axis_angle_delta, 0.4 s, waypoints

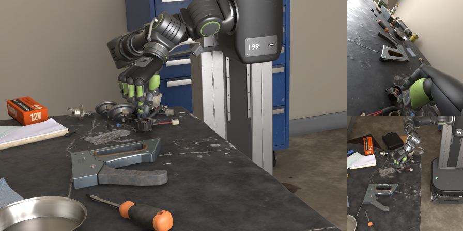R 401 -448 51, 9 -13 -99, 57 -81 16, 4, tips 14 33 113, 20 57 111, 6 50 63, -12 46 57, -25 44 53. Camera 1653 -757 429, -91 28 -30, 31 95 -5

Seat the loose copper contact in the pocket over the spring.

position: -0.2 0.6 -1.6; gripper: 0.4; thumb: 0.0 0.0 0.0; index: -0.1 0.0 0.0; middle: 0.0 0.0 0.0; ring: 0.0 0.0 0.0; little: 0.0 0.0 0.0
